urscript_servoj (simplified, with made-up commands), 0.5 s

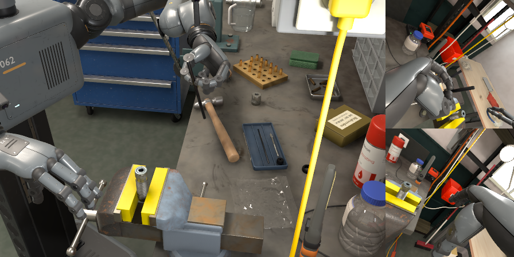R joints 51 122 -43 128 -81 28 -157, 498 -234 245, 32 10 -94, 91 26 34, 96, tips 17 -13 122, 29 106 123, 6 107 125, -18 107 121. L joints 40 89 -29 136 79 -27 117, 535 77 313, 5 -97 -24, -95 -12 29, 0, tips 17 -37 107, 24 -51 109, 6 -45 64, -14 -43 57. Torso joints 673. Camera 936 -483 728, -47 65 -60, 81 58 0
right: servoj([0.8828, 2.1243, -0.7435, 2.2357, -1.4111, 0.4952, -2.7406])
right: rq_move(0)
right: set_thumb([0.017, -0.013, 0.122])
right: set_index([0.029, 0.106, 0.123])
right: set_middle([0.006, 0.107, 0.125])
right: set_ring([-0.018, 0.107, 0.121])
left: servoj([0.7064, 1.5585, -0.5056, 2.3799, 1.3796, -0.4726, 2.0382])
left: rq_move(255)
left: set_thumb([0.017, -0.037, 0.107])
left: set_index([0.024, -0.051, 0.109])
left: set_middle([0.006, -0.045, 0.064])
left: set_ring([-0.014, -0.043, 0.057])
set_torso([0.673])

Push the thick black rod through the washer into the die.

right: servoj([0.8839, 2.1262, -0.7444, 2.2354, -1.4052, 0.4943, -2.7451])
left: servoj([0.8119, 0.9925, -0.6619, 2.3754, 0.6313, -0.8369, 2.6831])
left: rq_move(254)
left: set_thumb([0.019, -0.044, 0.104])
left: set_index([0.024, -0.043, 0.103])
set_torso([0.672])
